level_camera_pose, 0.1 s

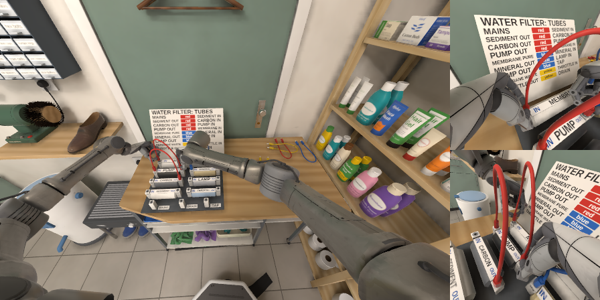R -229 600 509, -24 94 -24, -57 7 82, 1, tips 17 37 122, 19 61 124, 7 49 67, -11 47 60. L -366 594 567, 56 82 -9, -13 -1 -99, 1, tips 18 -38 122, 19 -62 123, 7 -48 68, -11 -47 60. Base. Head 3 43. Camera 1534, 0 69 73, 100 0 0
R443650377476594476443507582001t500500500i500500500m500500500r500500500 L409648392556582491487499401001t500500500i500500500m500500500r500500500 B500500500 E500500

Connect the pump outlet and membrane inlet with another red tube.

R443648377476594475443507582000t503528486i506474483m500499501 L409649392556582491487499401000t502474488i505525483r500501500
